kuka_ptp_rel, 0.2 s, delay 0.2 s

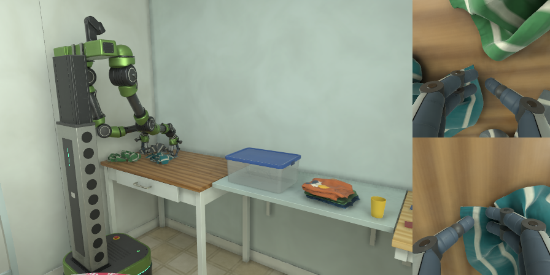R joints -24 29 53 -16 -44 -155, 652 13 798, 0 0 -100, -99 -12 0, 16, tips 0 -19 144, 12 15 146, -12 14 146. L joints -11 7 89 -38 -96 -92, 509 197 820, -1 -5 -100, 16 99 -5, 10, tips 0 14 146, 12 -13 147, -12 -13 147. Torso joints 677. Base. Camera -900 -1712 1400, 73 65 -20, 66 -75 -2

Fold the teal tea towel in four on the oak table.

R: PTP_REL {A1 0.01, A2 0.17, A3 -0.68, A4 -0.13, A5 0.48, A6 0.18}
R: GRIP(29.1)
R: SET_thumb({thumb_x 0.0, thumb_y -5.2, thumb_z 1.3})
R: SET_index({index_x 0.0, index_y 5.8, index_z 0.5})
R: SET_middle({middle_x 0.0, middle_y 5.7, middle_z -0.4})
L: GRIP(9.7)
